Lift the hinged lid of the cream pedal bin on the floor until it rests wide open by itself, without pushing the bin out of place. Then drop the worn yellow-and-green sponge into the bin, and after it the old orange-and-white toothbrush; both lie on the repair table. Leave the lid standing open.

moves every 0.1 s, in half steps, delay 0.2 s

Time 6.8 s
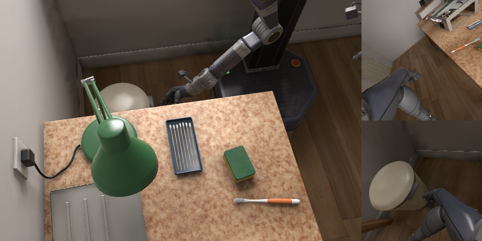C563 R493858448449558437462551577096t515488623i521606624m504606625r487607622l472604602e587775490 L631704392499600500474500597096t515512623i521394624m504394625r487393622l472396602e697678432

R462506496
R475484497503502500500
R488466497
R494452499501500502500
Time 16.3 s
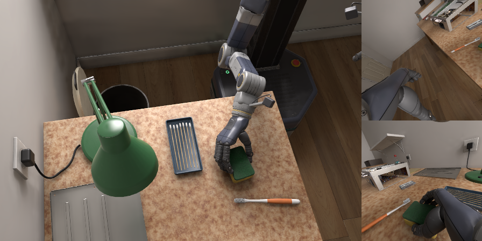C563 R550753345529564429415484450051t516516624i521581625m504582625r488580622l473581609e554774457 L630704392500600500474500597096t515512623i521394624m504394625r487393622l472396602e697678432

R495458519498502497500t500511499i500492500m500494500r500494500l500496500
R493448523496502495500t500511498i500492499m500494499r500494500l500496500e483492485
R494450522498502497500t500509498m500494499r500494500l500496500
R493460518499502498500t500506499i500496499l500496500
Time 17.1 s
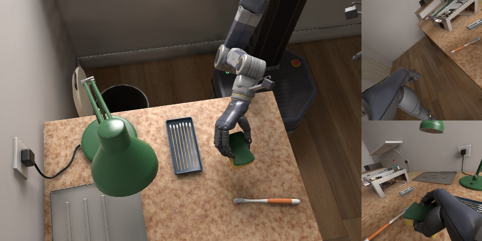C563 R547739351530562427413486452041t516519624i521575625m504575625r487573622l472572609e550771453 L630704392500600500474500597096t515512623i521394624m504394625r487393622l472396602e697678432

R501498502t500504500i500499500
Rt500504500
R491494514
R477488533500502500500t499504500i500499500
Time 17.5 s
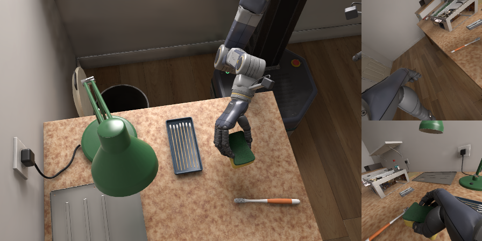C563 R547739351530561427413486452045t516516625i521576625m504576625r487572622l472572609e550771453 L630704392500600500474500597096t515512623i521394624m504394625r487393622l472396602e697678432

R460482553499506498500
R446478571497506500500
R436480581498506501500
R432482582498508501500
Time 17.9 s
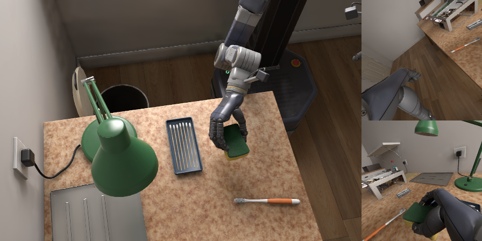C563 R541737359529561426412486455048t515514625i521576625m504576625r487572622l473572609e550773458 L630704392500600500474500597096t515512623i521394624m504394625r487393622l472396602e697678432

R430488583497508500500
R430494583497508500500
R429500582498508501500
R428504580497510502500e511508537
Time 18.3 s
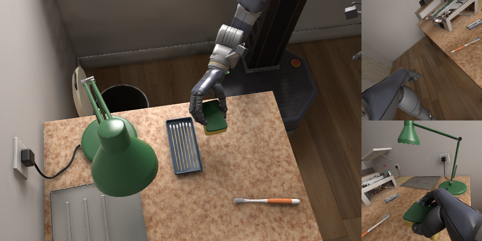C563 R525734377524559423409485460048t515514625i521576625m504576625r487572622l473572609e552776466 L630704392500600500474500597096t515512623i521394624m504394625r487393622l472396602e697678432

R427512579497512502500e518508537
R425520577498512501500
R427528573498512501500
R428536570497512500500
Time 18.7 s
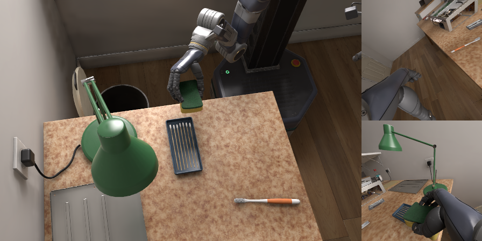C563 R508736395517558420407483468048t515514625i521576625m504576625r487572622l473572609e556777473 L630704392500600500474500597096t515512623i521394624m504394625r487393622l472396602e697678432

R428544567497514500500
R430550563498514501500
R433558561498514501500
R435564557498514501500
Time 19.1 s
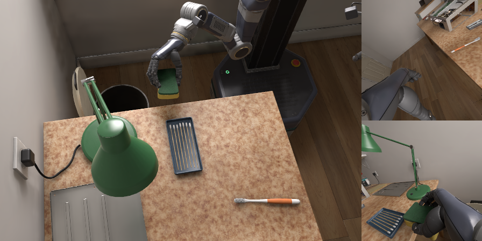C563 R491745410509557418404483477048t515514625i521576625m504576625r487572622l473572609e562778477 L630704392500600500474500597096t515512623i521394624m504394625r487393622l472396602e697678432

R439568552498516501500
R442574549500516500500
R445578547500516500500
R447582543499514498500
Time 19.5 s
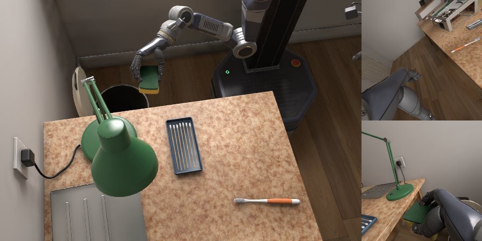C563 R476760422500556417402482488048t515514625i521576625m504576625r487572622l473572609e567778478 L630704392500600500474500597096t515512623i521394624m504394625r487393622l472396602e697678432

R450586540500514497500
R454588538500516497500
R457590536500516497500
R460592536500516497500
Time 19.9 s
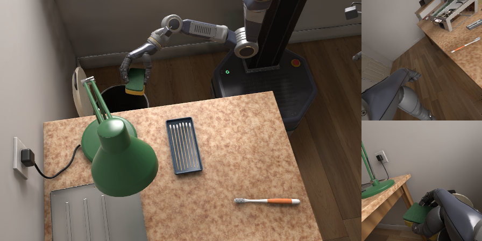C563 R464779431491555417401484499048t515514625i521576625m504576625r487572622l473572609e568778478 L630704392500600500474500597096t515512623i521394624m504394625r487393622l472396602e697678432

R461592535500514497500
R464594532502514496500
R466596531501516494500
R470596530501516494500
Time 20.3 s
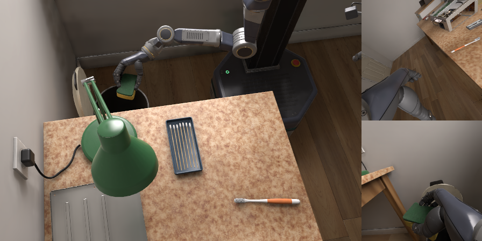C563 R455800439484556419401486510048t515514625i521576625m504576625r487572622l473572609e565778477 L630704392500600500474500597096t515512623i521394624m504394625r487393622l472396602e697678432

R473598531501514494500
R473598531501514492500
R476596528501514492500
R478594527501514492500
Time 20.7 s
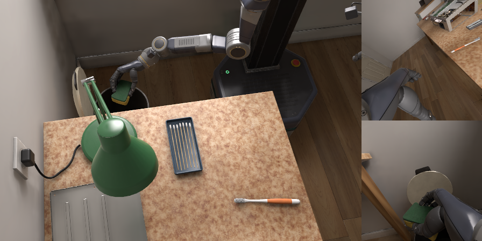C563 R447822445478557421403491521048t515514625i521576625m504576625r487572622l473572609e557778476 L630704392499600500474500597096t515512623i521394624m504394625r487393622l472396602e697678432

R483580523502510493500
R489558518501508494500
R496534511
R500512503502502499500
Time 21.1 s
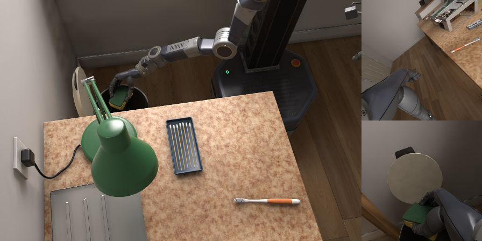C563 R442841451474558423404496529048t515514625i521576625m504576625r487572622l473572609e545775474 L630704392500600500474500597096t515512623i521394624m504394625r487393622l472396602e697678432

hold
hold
hold
hold
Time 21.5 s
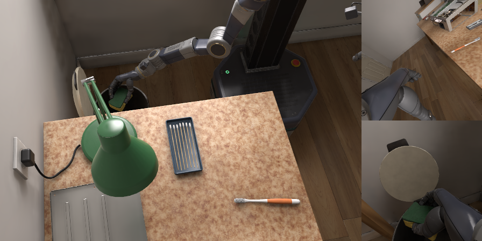C563 R442844452473559424405497531048t515514625i521576625m504576625r487572622l473572609e544774474 L630704392500600500474500597096t515512623i521394624m504394625r487393622l472396602e697678432

Rt500502500i500502501m500502501r501502501l500503501
Rt499490501i500510502m500514502r501513502l499516500
Rt500478499i500525499m500519501r501524502l498528495
Ri500525498m500524499r500528499l499527493
